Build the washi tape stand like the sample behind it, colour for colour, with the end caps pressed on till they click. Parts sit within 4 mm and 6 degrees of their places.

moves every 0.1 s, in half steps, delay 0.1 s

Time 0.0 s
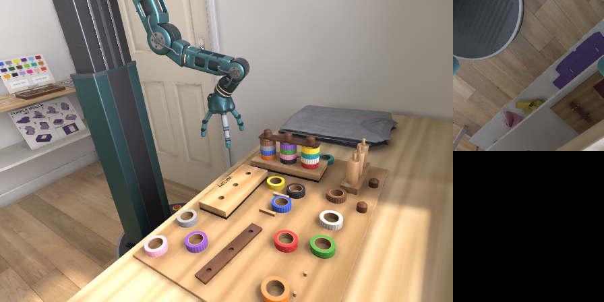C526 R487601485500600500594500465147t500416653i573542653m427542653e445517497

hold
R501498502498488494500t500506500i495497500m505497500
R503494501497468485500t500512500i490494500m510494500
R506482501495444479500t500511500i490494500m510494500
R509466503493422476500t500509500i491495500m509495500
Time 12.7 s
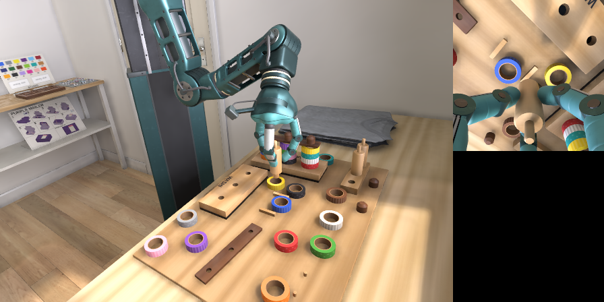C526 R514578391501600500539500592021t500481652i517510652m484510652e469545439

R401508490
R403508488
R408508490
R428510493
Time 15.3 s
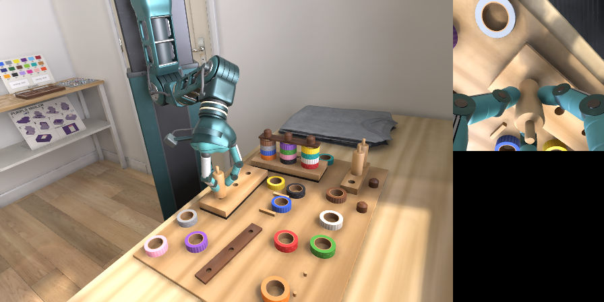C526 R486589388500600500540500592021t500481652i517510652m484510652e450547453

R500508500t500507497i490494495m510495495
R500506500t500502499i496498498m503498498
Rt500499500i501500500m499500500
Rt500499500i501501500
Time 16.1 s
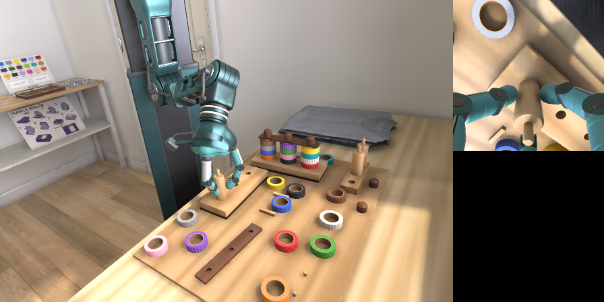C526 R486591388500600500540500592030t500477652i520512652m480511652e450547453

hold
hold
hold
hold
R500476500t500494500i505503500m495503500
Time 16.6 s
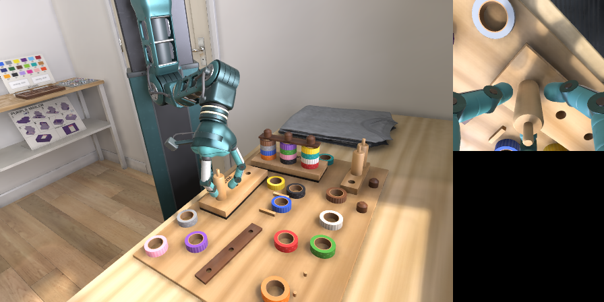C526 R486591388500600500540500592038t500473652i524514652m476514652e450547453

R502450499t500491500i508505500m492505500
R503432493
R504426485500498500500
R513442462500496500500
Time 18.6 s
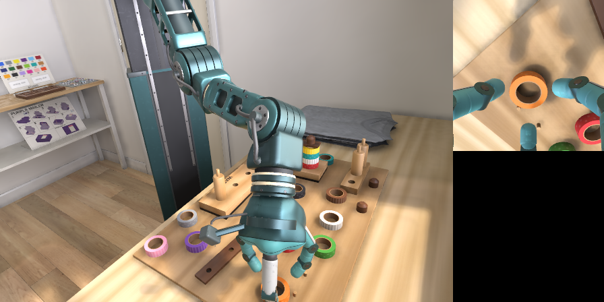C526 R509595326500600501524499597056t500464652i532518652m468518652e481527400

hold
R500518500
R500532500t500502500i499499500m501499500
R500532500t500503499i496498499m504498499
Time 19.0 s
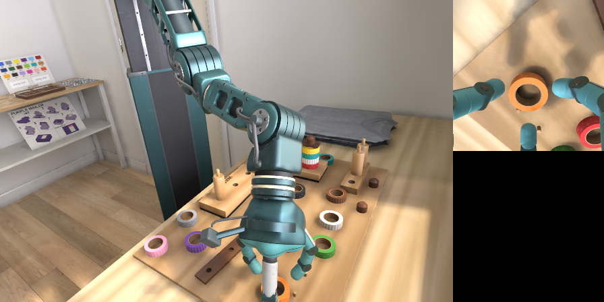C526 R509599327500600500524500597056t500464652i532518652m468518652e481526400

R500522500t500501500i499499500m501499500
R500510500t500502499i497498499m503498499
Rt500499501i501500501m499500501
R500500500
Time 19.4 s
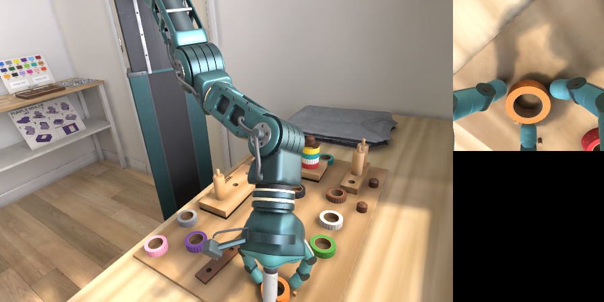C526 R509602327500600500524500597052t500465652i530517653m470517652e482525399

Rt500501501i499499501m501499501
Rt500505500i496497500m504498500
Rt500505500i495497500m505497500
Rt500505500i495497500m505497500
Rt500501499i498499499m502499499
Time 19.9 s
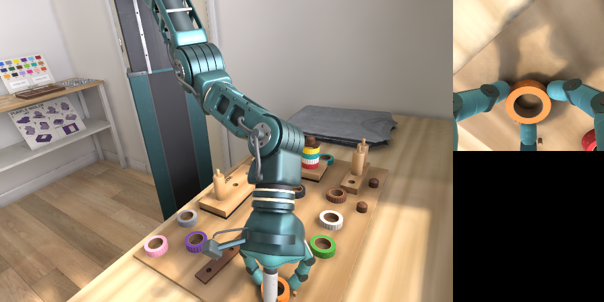C526 R509602327500600500524500597043t500470653i526515653m474515653e482526399

Rt500504498i494497497m506497497
Rt500508497i490494496m510494496
Rt500509497i489494496m511494496
hold
hold
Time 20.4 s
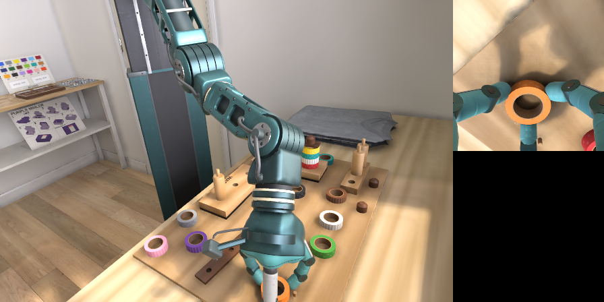C526 R509602327500600500524500597041t500471652i525514652m475514652e482526399

R497482507
R492466520498500501500
R483460546
R474462568
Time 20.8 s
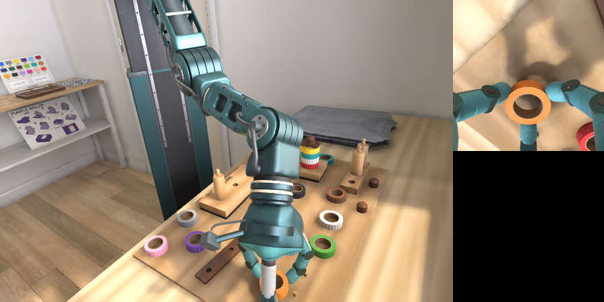C526 R507597329500600499524501597041t500471652i525514652m475514652e478532406

R468462582
R466464586
R467464587
R469464586
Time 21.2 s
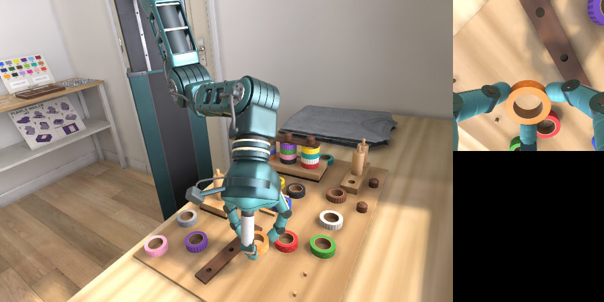C526 R501589347500600499524501597041t500471652i525514652m475514652e470541423

R468464585
R466462586
R467462587
R467464587
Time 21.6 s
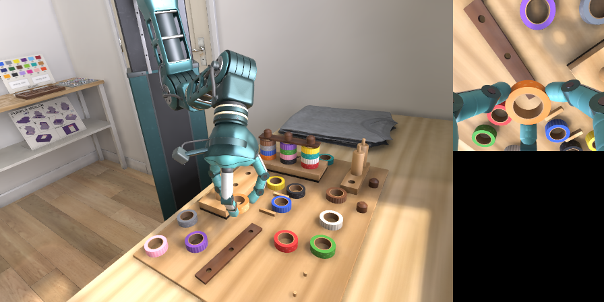C526 R494581366500600499524501597041t500471652i525514652m475514652e462546437

R467468583
R469472579
R474488566
R483504546
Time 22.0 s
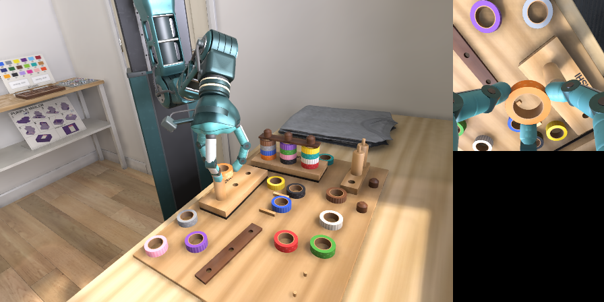C526 R487574383500600499524501597041t500471652i525514652m475514652e454547449

R491508523
hold
R500500500
hold
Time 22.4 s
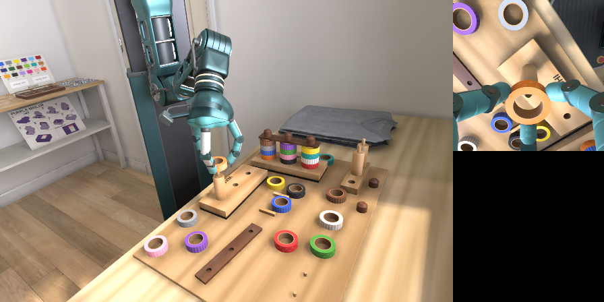C526 R486575388500600499524501597041t500471652i525514652m475514652e452547451

R500502500
R500516500
R498532501
R498550501
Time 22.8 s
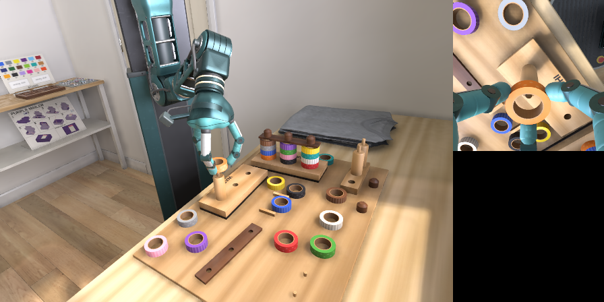C526 R486577388500600499524500597041t500471652i525514652m475514652e451547452

R500562500
R500566500
R501564502
R501548502
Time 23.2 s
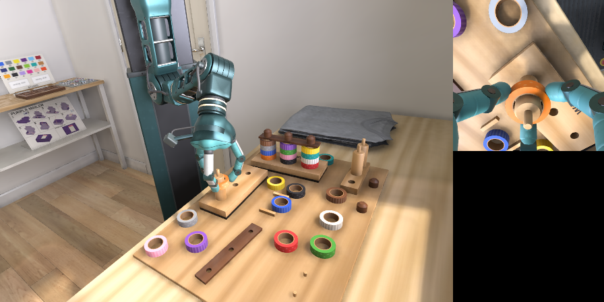C526 R485591388500600500524500597041t500471652i525514652m475514652e448546455

R500530500t500506498i493495497m507495497
R500514500t500502499i498498499m502498499
Rt500499500i501500500m499500500
Rt500499500i501501500m499501500
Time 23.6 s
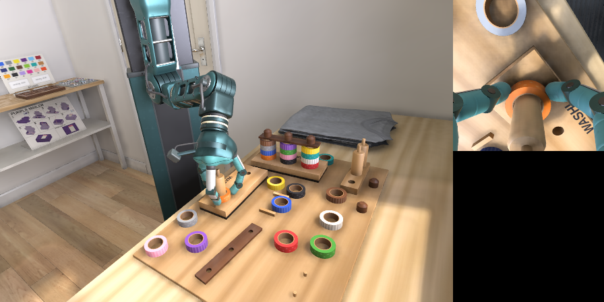C526 R486596388500600500524500597043t500469652i526515652m474515652e448546456

Rt500498500i501501500m498501500
Rt500498500i502501500m498501500
Rt500497500i502501500m498501500
Ri503502500m498501500
Rm498501500
Rt500499500i502501500
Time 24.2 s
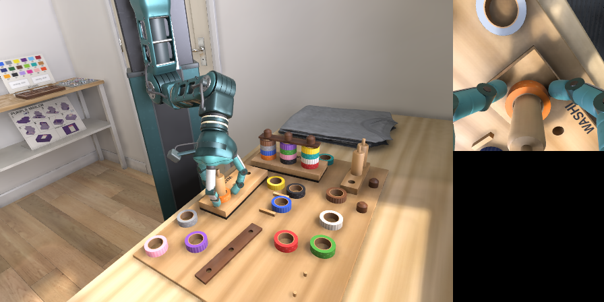C526 R486596388500600499524500597051t500466652i529517652m471517652e448546456

hold
hold
R500478500t500498500i502501500m498501500
R502454499
R508434497
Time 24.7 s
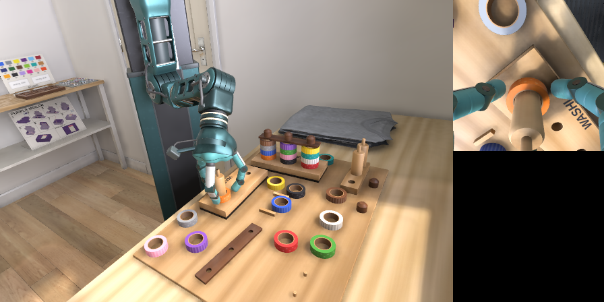C526 R486592388500600499524501597055t500464652i531518652m469518652e448546455

R517424496
R533434495
R549456494503498501500
R559492491503496501500
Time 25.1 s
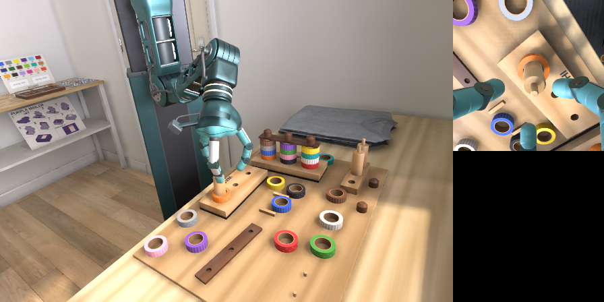C526 R492578387500600500524500597056t500464652i532518652m468518652e455547448

R567526488500496500500
R571546488
R574552488500498500500
R574552488500496500500
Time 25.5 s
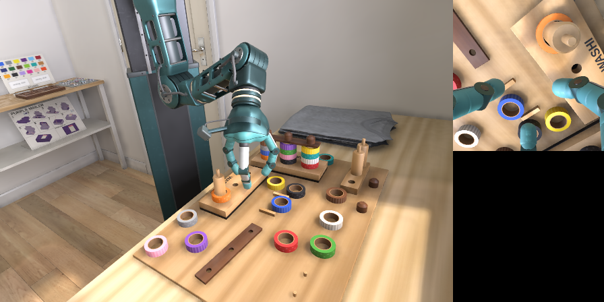C526 R508586385499600500522500598056t500464652i532518652m468518652e462546442

R570550489
R555540492501498497500
R540526495501498497500
R519514497
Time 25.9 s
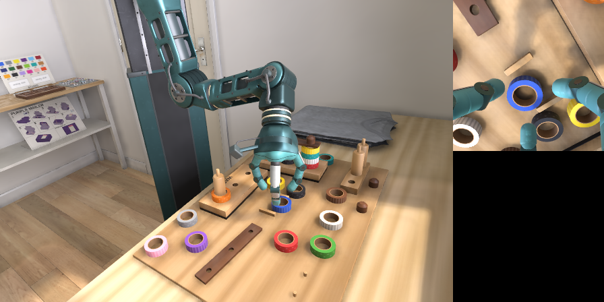C526 R520595383500600500520500598056t500464652i532518652m468518652e470545437

R504504499
hold
hold
R500516500
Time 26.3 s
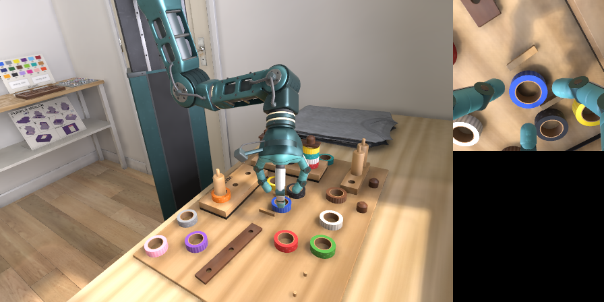C526 R521596382500600500520500598056t500464652i532518652m468518652e470545437

R500532500t500502500i499499500m501499500
R500532500i496498499m503498499
R497522499t500501500i499499500m501499500
Rt500502500i497498500m503498500
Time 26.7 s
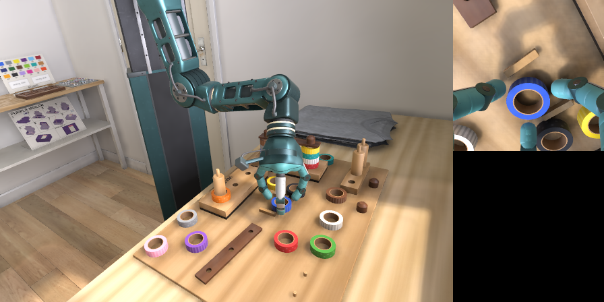C526 R521602382500600500519500598052t500465652i529517652m470517652e470545437

R500502500t500505499i494496499m507496499
Rt500500501i501500501m499500501
Rt500503501i498499501m502499501
R500500500t500503501i497498501m503498501
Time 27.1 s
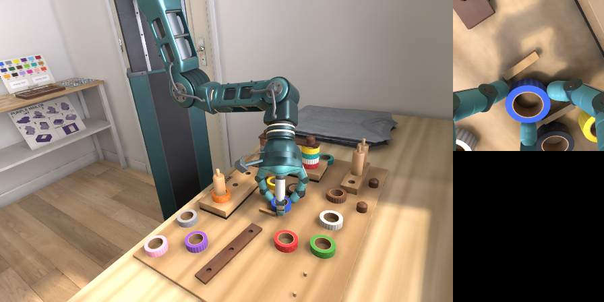C526 R521602382500600500520500598048t500467653i528516653m472516652e470545437

Rt500505500
Rt500502499i497498499m502499499
Rt500505498i494496497m506497497
Rt500508497i489494495m510494495
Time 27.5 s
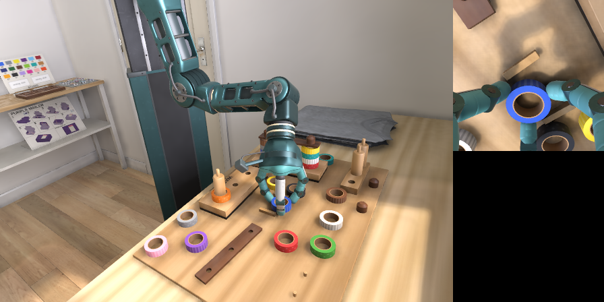C526 R521602382500600500520500598042t500470652i525515653m475515652e470545437

Rt500509497i489494495m511494495
Rm510494496
Ri490494496
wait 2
R488478501
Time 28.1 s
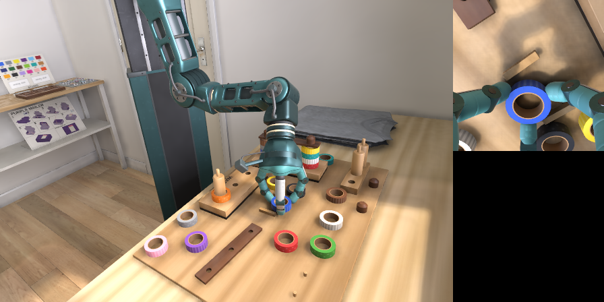C526 R521602382500600500520500598040t500471652i525514652m475514652e470545437

R473452504
R450436508
R429430512
R419428512
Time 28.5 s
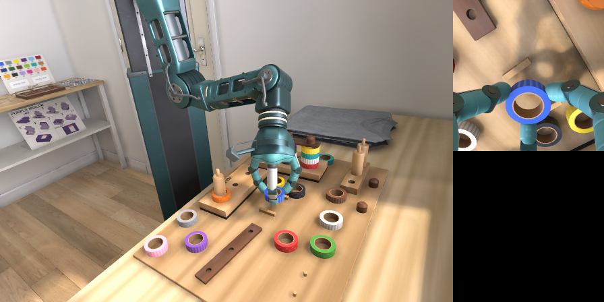C526 R513591384501600500519500598040t500471652i525514652m475514652e463546441

R416430511
R419434512
R421444512
R432470510
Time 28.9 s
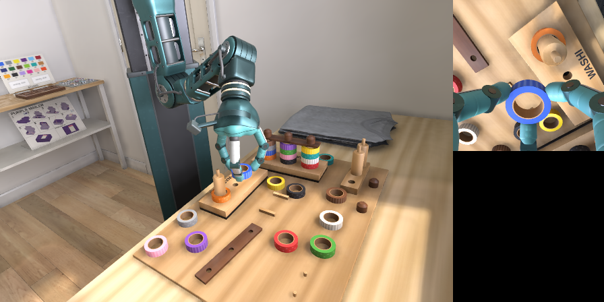C526 R495576386501600500520500598040t500471652i525514652m475514652e455547447

R447496507
R470506506
R491504501
hold
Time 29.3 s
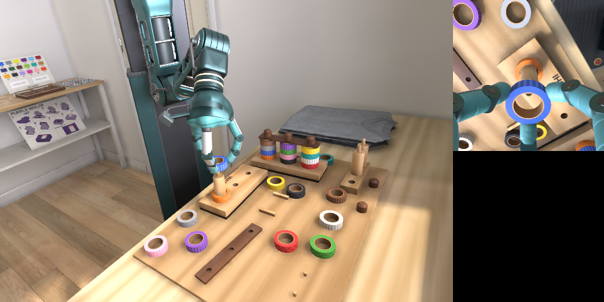C526 R485575388501600500520500598040t500471652i525514652m475514652e452547451

hold
hold
hold
R498516501498500501500
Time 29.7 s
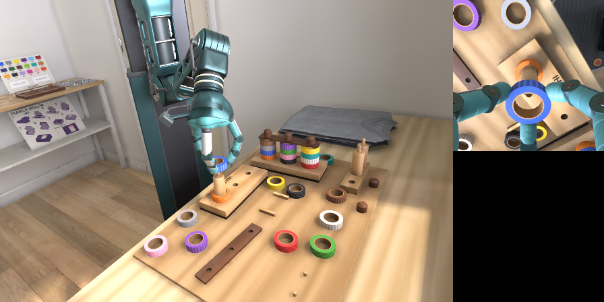C526 R486575388500600500520500598040t500471652i525514652m475514652e452547451

R501532502497500502500
R501542502
R500548500
R500550500
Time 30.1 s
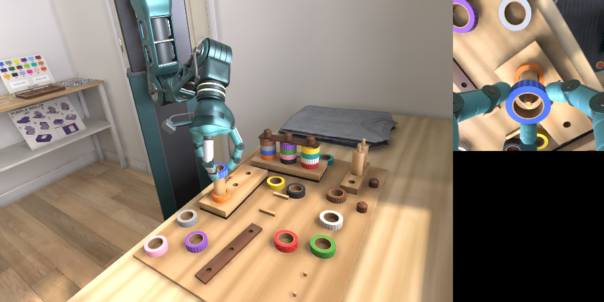C526 R486582388499600499519501598040t500471652i525514652m475514652e449547454

R498548501
R500538500
R500526500t500506498i493495498m507495498
R500514500t500502499i497498499m502498499
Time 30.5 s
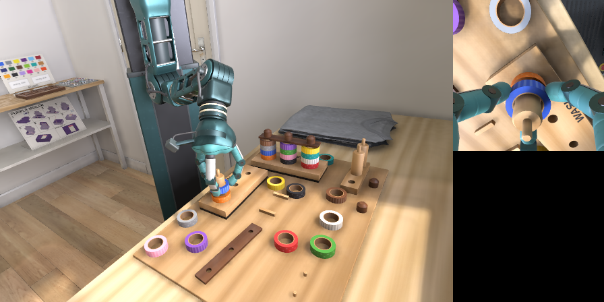C526 R486591388499600499519501598040t500471652i525514652m475514652e448546456

Rt500499500i501500500m499500500
Rt500499500
Rt500498500i501501500m499501500
Rt500498500i502501500m498501500
Rt500496500i503502500m497502500
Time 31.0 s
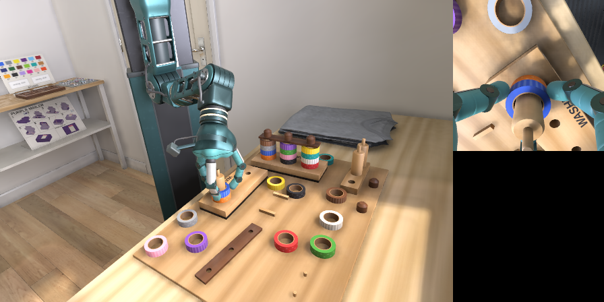C526 R486593388499600499520501598045t500468652i527515652m473515652e448546456

Rt500497500i503502500
Rm498501500
Rt500499500i502501500m498501500
hold
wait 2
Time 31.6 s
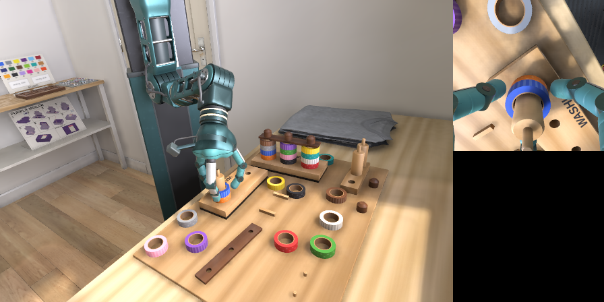C526 R486593388499600499519501598053t500465652i530518652m470517652e448546456

R500476500502500499500t500499500i501501500m499501500
R497448499
R491426494502504499500
R481420486502510499500
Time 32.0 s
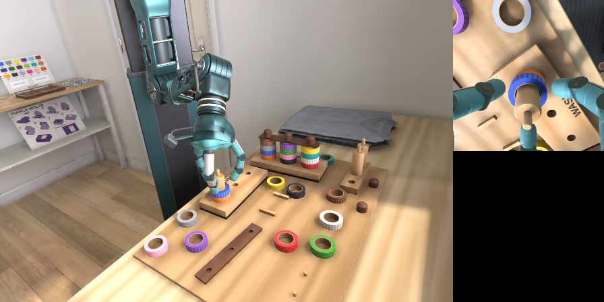C526 R485583388500600500521500598055t500464652i531518652m469518652e450547454

R464438476500516500500
R450470469501522502500
R450516469501524502500
R454554471500522500500
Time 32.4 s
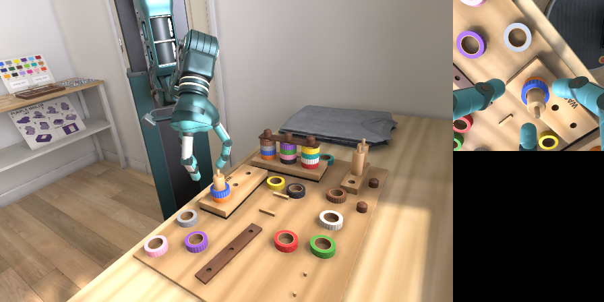C526 R475576382500600500535500594055t500464652i531518652m469518652e453547451

R459576475500518500500
R464582479498516501500
R472570483498514501500
R479550487498510501500
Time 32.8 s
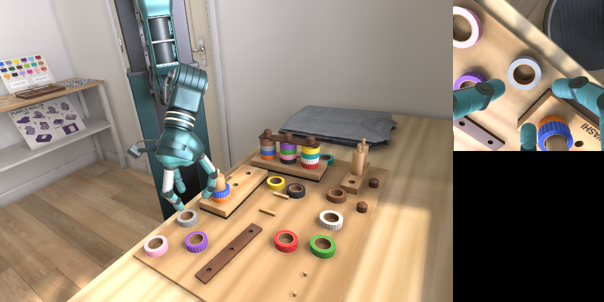C526 R467592377500600501547499588055t500464652i531518652m469518652e453547453

R488526493
hold
hold
hold
